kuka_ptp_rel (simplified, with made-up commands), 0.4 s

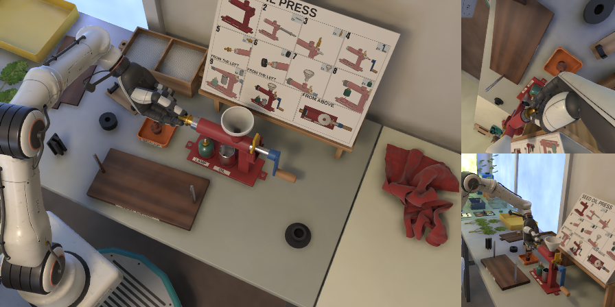R joints -28 27 94 -79 98 -86, 593 19 159, 22 -97 -4, -1 4 -100, 4, tips 21 51 176, 34 80 179, 9 73 177, -15 61 80, -31 59 72. Torso joints 439. Base. Camera 127 -540 1307, 36 29 -89, 62 -78 0

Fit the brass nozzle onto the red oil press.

PTP_REL {A1 -0.35, A2 0.90, A3 0.19, A4 -1.71, A5 0.68, A6 0.83}
GRIP(0.0)
SET_index({index_x -0.1, index_y -0.9, index_z -0.7})
